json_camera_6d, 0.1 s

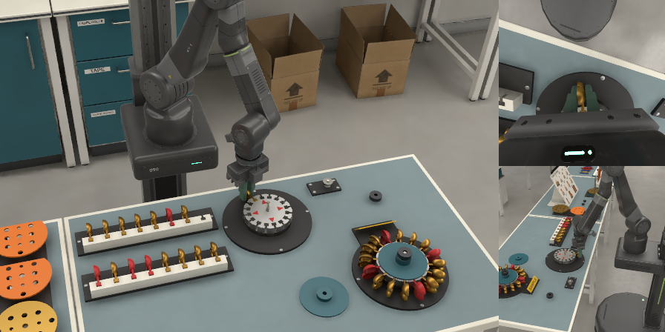R -8 78 1885, -4 75 66, 78 -39 49, 14. Base. Camera 1313, 3 -76 -65
{"arm": {"position": [-0.008, 0.078, 1.885], "rotation": [-0.629, -0.533, 0.566, 0.777, -0.392, 0.493], "gripper": 0.014}, "base": [0.000, 0.000, 0.000]}

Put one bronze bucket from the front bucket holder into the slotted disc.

{"arm": {"position": [-0.007, 0.079, 1.884], "rotation": [-0.630, -0.532, 0.566, 0.776, -0.393, 0.494], "gripper": 0.024}, "base": [0.000, 0.000, 0.000]}
